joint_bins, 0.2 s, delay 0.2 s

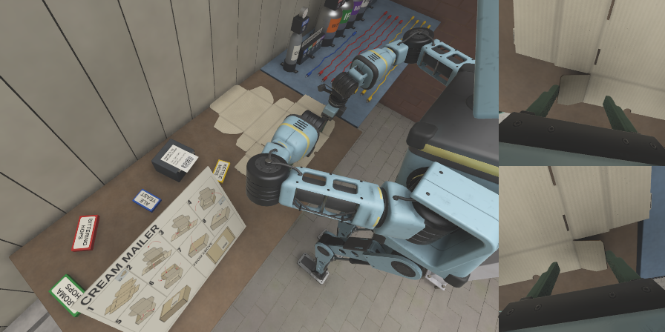R joints 102 35 -103 110 77 -77 72, 423 -137 58, 0 -2 -100, 10 -99 2, 86. L joints 103 32 -105 114 77 -77 91, 394 120 60, -1 3 -100, 11 -99 -3, 84. Torso joints 459. Base. Camera 206 652 858, 31 -41 -86, -71 -70 7

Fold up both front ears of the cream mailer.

123 131 136 131 133 140 125 82 123 131 136 130 128 142 127 83 128 128 128 128
